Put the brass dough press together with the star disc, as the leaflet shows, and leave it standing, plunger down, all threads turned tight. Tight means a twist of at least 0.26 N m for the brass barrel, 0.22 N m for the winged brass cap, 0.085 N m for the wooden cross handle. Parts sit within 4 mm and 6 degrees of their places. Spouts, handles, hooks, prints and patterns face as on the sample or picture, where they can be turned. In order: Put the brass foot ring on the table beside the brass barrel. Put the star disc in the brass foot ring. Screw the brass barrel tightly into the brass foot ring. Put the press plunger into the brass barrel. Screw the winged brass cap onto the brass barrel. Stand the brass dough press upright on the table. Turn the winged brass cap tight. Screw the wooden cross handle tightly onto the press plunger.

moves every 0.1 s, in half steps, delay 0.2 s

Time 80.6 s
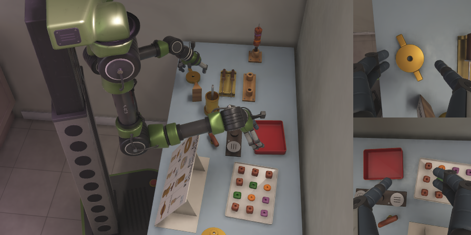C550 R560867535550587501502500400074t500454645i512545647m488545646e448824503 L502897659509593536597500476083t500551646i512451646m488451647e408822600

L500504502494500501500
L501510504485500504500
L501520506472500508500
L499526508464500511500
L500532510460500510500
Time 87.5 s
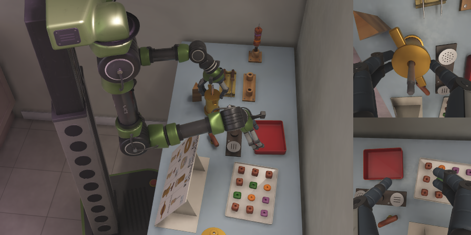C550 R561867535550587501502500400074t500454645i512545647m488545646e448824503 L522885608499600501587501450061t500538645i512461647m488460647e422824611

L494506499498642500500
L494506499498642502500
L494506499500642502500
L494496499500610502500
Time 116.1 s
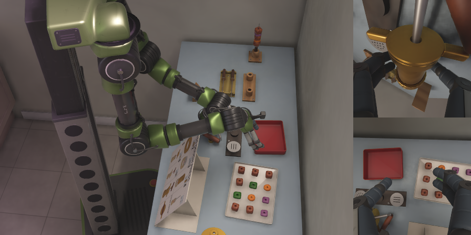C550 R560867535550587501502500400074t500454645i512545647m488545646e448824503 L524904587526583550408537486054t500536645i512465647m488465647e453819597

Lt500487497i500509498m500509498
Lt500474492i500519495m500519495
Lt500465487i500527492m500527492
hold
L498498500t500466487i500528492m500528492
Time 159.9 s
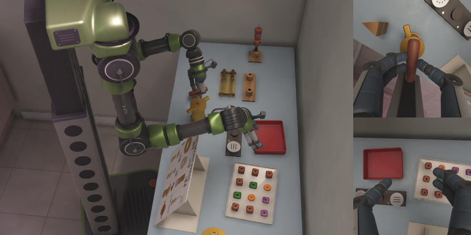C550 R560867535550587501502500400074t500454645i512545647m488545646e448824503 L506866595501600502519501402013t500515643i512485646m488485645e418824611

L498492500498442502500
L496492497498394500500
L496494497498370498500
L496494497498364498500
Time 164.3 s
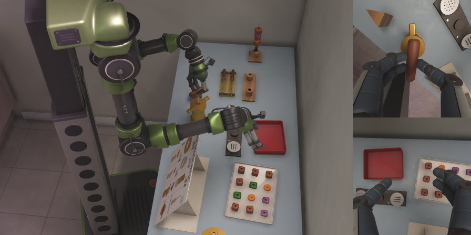C550 R560867535550587501502500400074t500454645i512545647m488545646e448824503 L505865595499600501573502432013t500515643i512485646m488485645e407823612

L496518499498502498500
L494514499500562500500
L494514501500608500500
L496514501500632500500
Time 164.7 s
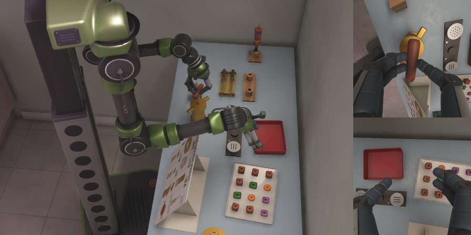C550 R560867535550587501502500400074t500454645i512545647m488545646e448824503 L506866595500600501588500452013t500515644i512485646m488485645e406822613

L496514501498640502500
L496514499498644502500t500471484m500524490
L496506499498620502500
L496496499498576502500
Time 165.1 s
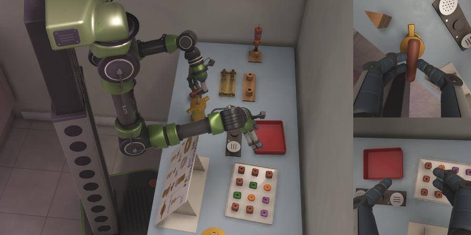C550 R560867534550587501502500400074t500454645i512545647m488545646e448824503 L506866595500600501539501408013t500515644i512485646m488485645e415824611

L498492500498510502500
L498492500498442502500
L498492500498394500500
L496492497500370498500
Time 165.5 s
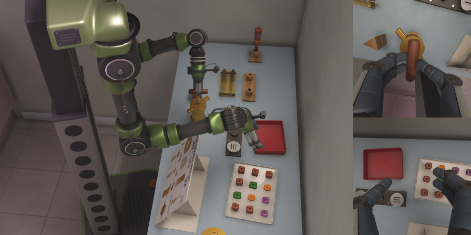C550 R561867535550587501502500400074t500454645i512545647m488545646e448824503 L506866595500600501510501401013t500515644i512485646m488485646e419824611

L496494497500364498500
L498496498500364498500
L502502498499386496500
L500512498499428496500
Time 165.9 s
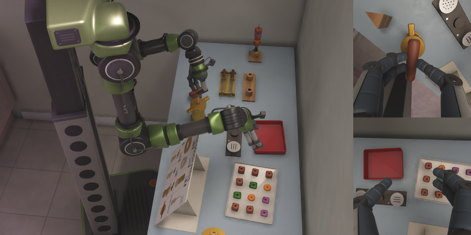C550 R560867535550587501502500400074t500454645i512545647m488545646e448824503 L505865595498600501577502436013t500515644i512485646m488485646e408823612

L498516498
L496514499
hold
hold
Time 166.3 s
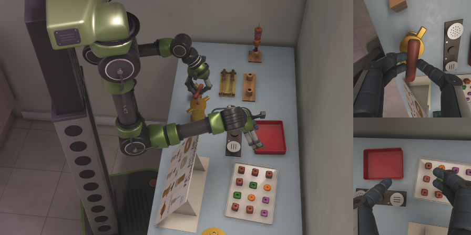C550 R560867535550587501502500400074t500454645i512545647m488545646e448824503 L506866595500600500593500464013t500515644i512485646m488485646e405822614

hold
L496512499500544502500
L494512499500588502500
L494514501500624502500
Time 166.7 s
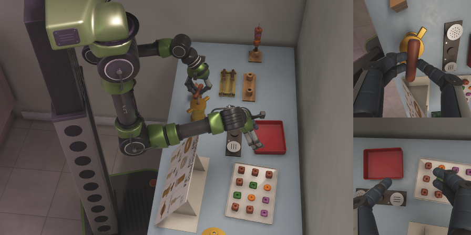C550 R560867535550587501502500400074t500454645i512545647m488545646e448824503 L506866595500600501593500463013t500515643i512485646m488485646e405822614

L494514501500638500500
L496514501498642500500
L496512499498638502500
L496502499496602501500
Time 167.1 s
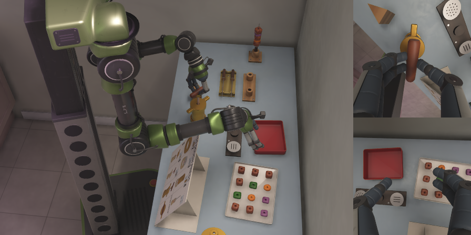C550 R560867534550587501502500400074t500454645i512545647m488545646e448824503 L506866595500600502550501413013t500515643i512485646m488485646e413823611

L498492500498554502500
L498490500498482502500
L498492500498422500500
L496492497498380500500
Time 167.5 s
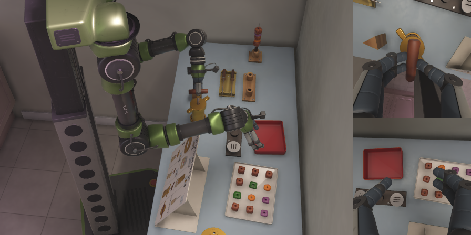C550 R561867535550587501502500400074t500454645i512545647m488545646e448824503 L506866595501600501500501400013t500515644i512485646m488485646e420824611

L496494497498366498500
L498496498498364498500
L500498498498368498500
L500506498498402498500
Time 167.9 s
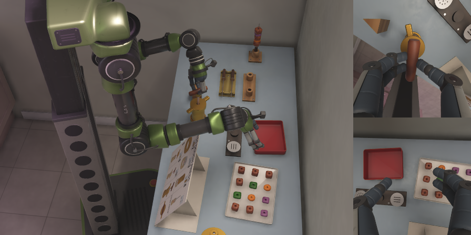C550 R560867535550587501502500400074t500454645i512545647m488545646e448824503 L505865595499600501569502427013t500515644i512485646m488485646e409823612

L500514498
L496516499500514498500
L494514499500572500500
L494514499500614500500
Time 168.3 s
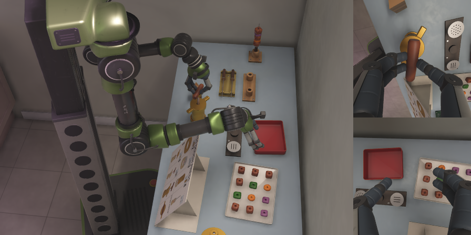C550 R560867535550587501502500400074t500454645i512545647m488545646e448824503 L506866595500600500592500460013t500515644i512485646m488485646e405822614

L496514499500634500500
L496512501498642500500
L496512501498644502500
L496504501498612502500
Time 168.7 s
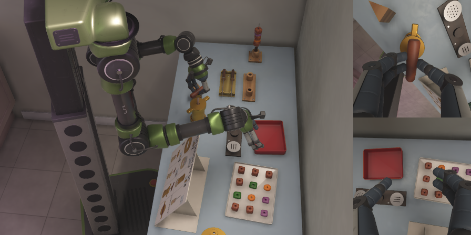C550 R560867535550587501502500400074t500454645i512545647m488545646e448824503 L506866595500600502545501410013t500515643i512485646m488485646e412823611

L498494500
L498490500498494502500
L498492500498432500500
L496492499498388500500
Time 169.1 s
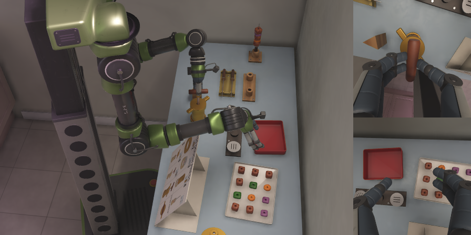C550 R561867535550587501502500400074t500454645i512545647m488545646e448824503 L506866595500600501499501400013t500515644i512485646m488485646e420824611

L496494497498368498500
L498494498498364498500
L500496498498364498500
L500502498499392496500
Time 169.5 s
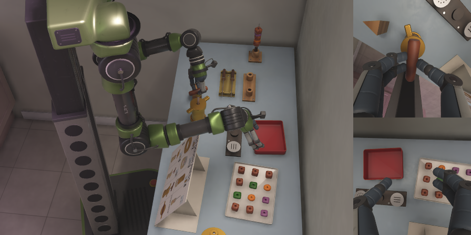C550 R560867535550587501502500400074t500454645i512545647m488545646e448824503 L505865596499600501558502418013t500515644i512485646m488485646e409823612

L500514498499436496500
L496518497500502498500
L496514499500564500500
L494514499500608502500
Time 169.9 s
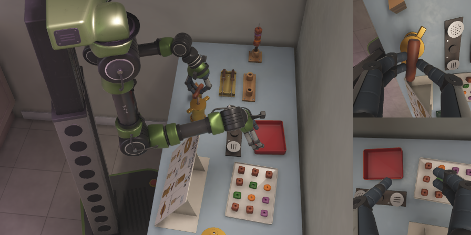C550 R560867535550587501502500400074t500454645i512545647m488545646e448824503 L506866595500600500593500463013t500515644i512485646m488485646e405822614

L496512501500632500500
L496512499498640500500
L496512501498644500500
L496506499498620502500
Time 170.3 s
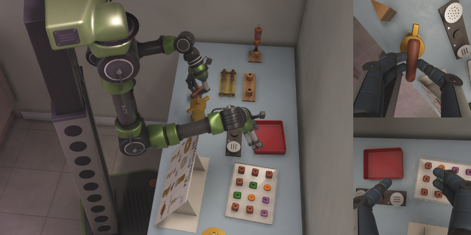C550 R560867535550587501502500400074t500454645i512545647m488545646e448824503 L506866595500600502557501418013t500515643i512485646m488485646e412823611

L496496499498576502500
L498490500498510502500
L498490500498442502500
L498492500498394500500
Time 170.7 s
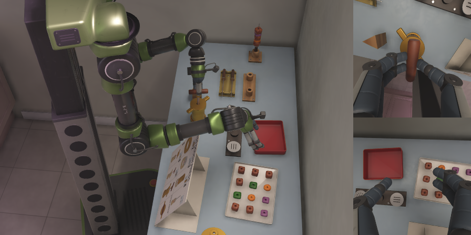C550 R561867535550587501502500400074t500454645i512545647m488545646e448824503 L506866595501600501499501400013t500515644i512485646m488485646e420824611

L496494497498370500500
L496496497498364498500
L498496498500364498500
L500500498501386496500
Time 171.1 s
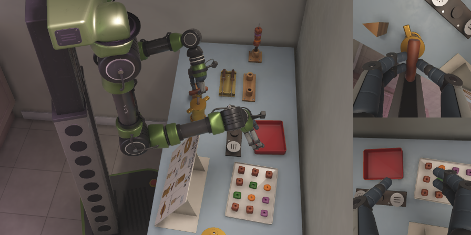C550 R560867535550587501502500400074t500454645i512545647m488545646e448824503 L505865595499600501563502422013t500515644i512485646m488485646e410823611

L500510498499428496500
L498516498
L496514499
L494512499500498500500
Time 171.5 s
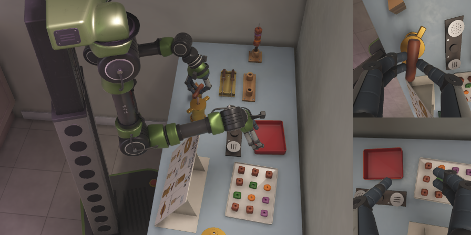C550 R560867535550587501502500400074t500454645i512545647m488545646e448824503 L506866595500600500592500462013t500515644i512485646m488485646e405822614

L496512499
hold
hold
L496512499500544502500
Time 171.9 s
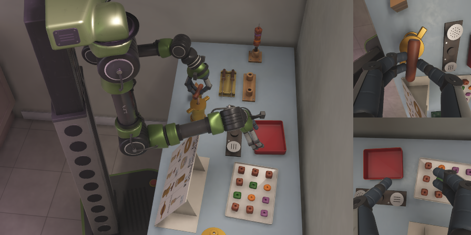C550 R560867535550587501502500400074t500454645i512545647m488545646e448824503 L506866595500600500593500464013t500515643i512485646m488485646e405822614

L494512501500588502500
L496512501500626502500
L496512501500638500500
L496512499498642500500
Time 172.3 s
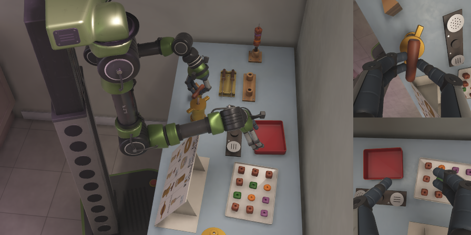C550 R560867535550587501502500400074t500454645i512545647m488545646e448824503 L505866595499600501573501432013t500515643i512485646m488485646e408823612

L496512501498638500500
L496502499496602501500
L498492500498554502500
L498490500498482502500
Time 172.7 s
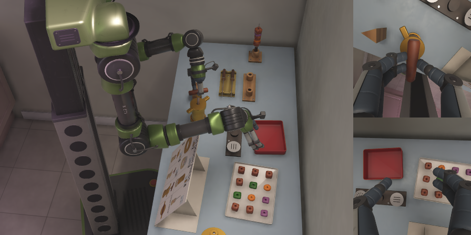C550 R560867535550587501502500400074t500454645i512545647m488545646e448824503 L506866595501600501506501400013t500515644i512485646m488485646e419824611

L498492500498422500500
L496494497498380500500
L496494497498366500500
L498496498500364498500
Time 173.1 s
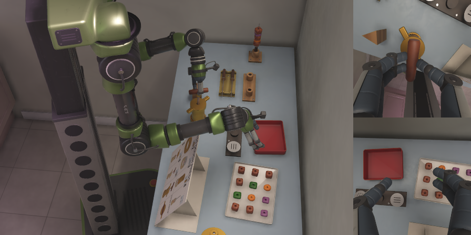C550 R560867535550587501502500400074t500454645i512545647m488545646e448824503 L506866595499600501544501410013t500515644i512485646m488485646e414824611

L500496498500368498500
L500506498499402496500
L500514498
L496516499498514498500
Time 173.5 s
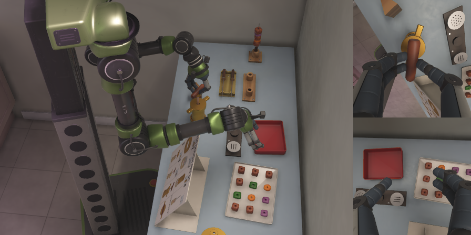C550 R560867535550587501502500400074t500454645i512545647m488545646e448824503 L506866595499600501590501456013t500515644i512485646m488485646e406822613

L494512499500572500500
L494512501500614500500
L496512499500634500500
L498512500498622500500
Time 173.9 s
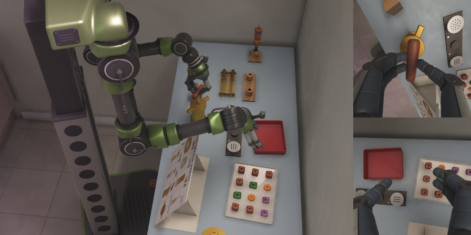C550 R560867535550587501502500400074t500454645i512545647m488545646e448824503 L505866595500600501570501428013t500515644i512485646m488485646e407822612

L498512500498594500500
L496512501498568502500
L496512501498554502500
L496512499498550502500
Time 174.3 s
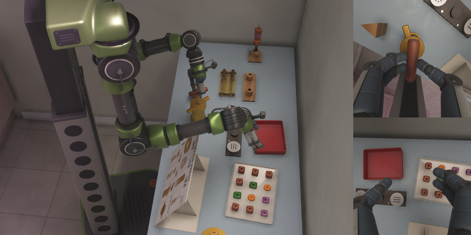C550 R560867535550587501502500400074t500454645i512545647m488545646e448824503 L506866595501600501523501403013t500515643i512485646m488485646e415824611

L500498500500486500500
hold
L498500500
hold
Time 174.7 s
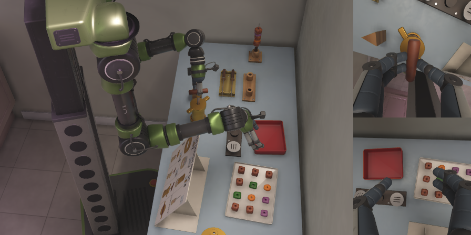C550 R560867535550587501502500400074t500454645i512545647m488545646e448824503 L506866595500600501525501403013t500515644i512485646m488485646e416824611

hold
L496496499498498500500
L496492497496492499500
L496490497496462499500
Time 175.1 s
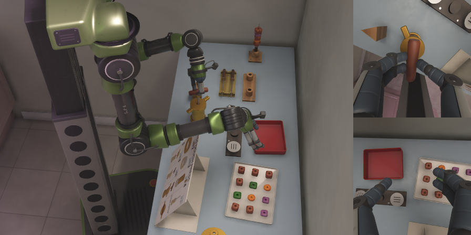C550 R560867535550587501502500400074t500454645i512545647m488545646e448824503 L506866595500600501527501404013t500515644i512485646m488485646e416824611

L498492498498432500500
L498494498498408500500
L498496498500400498500
L498496498498398498500
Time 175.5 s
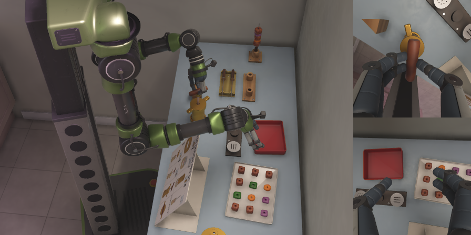C550 R560867535550587501502500400074t500454645i512545647m488545646e448824503 L506865595500600500556500417013t500515644i512485646m488485646e411823611

L500498498498402498500
L500506500498430498500
L498514500
L496518499500500498500
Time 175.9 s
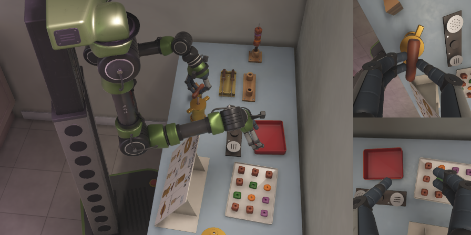C550 R560867535550587501502500400074t500454645i512545647m488545646e448824503 L506865595500600500591500459013t500515644i512485646m488485646e405822614

L496514499500522498500
L496516499500540500500
L496514499500548500500
L496514499500552500500
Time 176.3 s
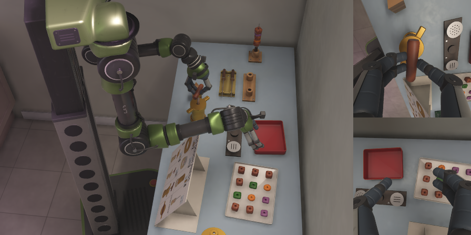C550 R560867535550587501502500400074t500454645i512545647m488545646e448824503 L506866595501600500589499454013t500515643i512484646m488485646e405822613

L496514499500548500500
L496514499500540500500
L496514501500530502500
L494514499500522502500
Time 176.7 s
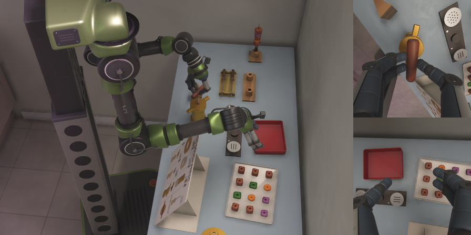C550 R560867535550587501502500400074t500454645i512545647m488545646e448824503 L506866595502600500574499433013t500515643i512484646m488485646e407822612

L496514499500516502500
L496514499500512502500
L494514501500510502500
hold
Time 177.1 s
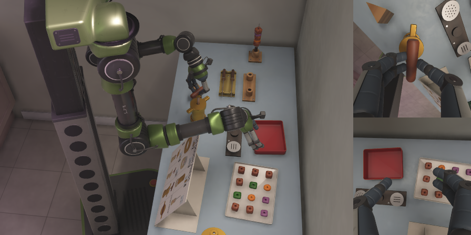C550 R560867535550587501502500400074t500454645i512545647m488545646e448824503 L506866595501600500567499426013t500515643i512484646m488485646e408823612

hold
hold
L496506499500500500500t500478489i500520492m500519492
L498500500t500492497i500507498m500507498
L498498500t500501500i500499500m500499500
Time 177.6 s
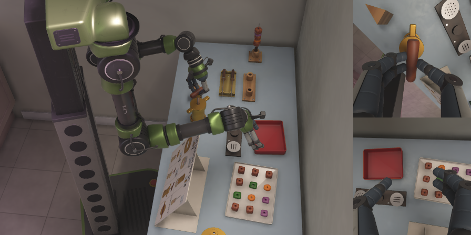C550 R560867535550587501502500400074t500454645i512545647m488545646e448824503 L506866595501600500565499424013t500515643i512484646m488485646e408823612

L498496500t500502500i500498500m500498500
L498478500t500503500i500497500m500497500
L494456501500500498500t500503500i500496500m500496500
L482436509503500492500t500511501i500489500m500489500
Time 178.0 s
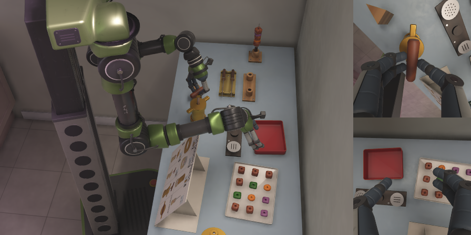C550 R561867535550587501502500400074t500454645i512545647m488545646e448824503 L506865595501600500566500425019t500518644i512482646m488482646e408823612

L468434521510502487500t500511501
L447454538520502479500m500492500
L431478552525502471500i500496500
L422496561529502468500
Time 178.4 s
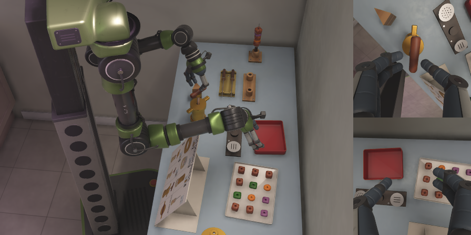C550 R561867535550587501502500400074t500454645i512545647m488545646e448824503 L502855598508600505565499424040t500529645i512472646m488472646e402821612

L419502562530504466500t500501500
L422504561530504466500
L429504556527504468500t500501501
L440502545522502473500m500500501
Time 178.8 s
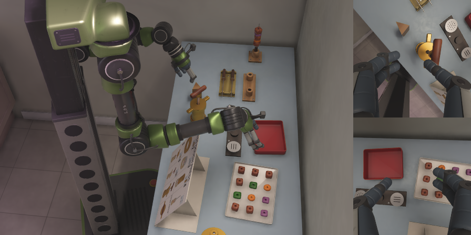C550 R560867535550587501502500400074t500454645i512545647m488545646e448824503 L491855608524595519564499423043t500530645i512470646m488471646e377811611

L456502534517500480500
L475502520
L488502510
hold
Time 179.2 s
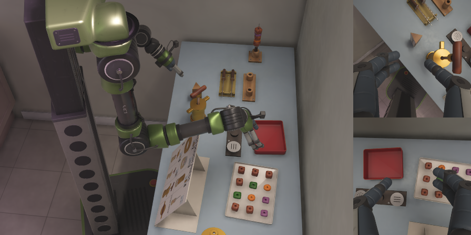C550 R560867535550587501502500400074t500454645i512545647m488545646e448824503 L482855616538587530563499422044t500531646i512470646m488470647e363800606

L498500500
hold
hold
hold
